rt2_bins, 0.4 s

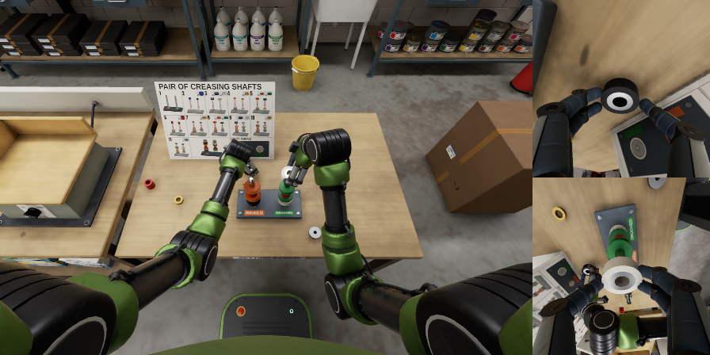R 500 -75 238, 1 30 -95, -100 9 2, 43, tips 0 -30 145, 12 30 146, -12 29 146. L 666 74 27, 15 -26 -95, 82 58 -2, 51, tips 0 34 145, 12 -34 146, -12 -34 146. Base. Head 0 58. Camera 103 0 857, 52 0 -85, 0 -100 0

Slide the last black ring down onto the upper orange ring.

0 128 128 128 128 128 128 199 128 128 128 128 128 128 128 128 128 128 127 126 128 128 128 193 128 122 127 128 131 127 128 131 127 128 128 128 128 128
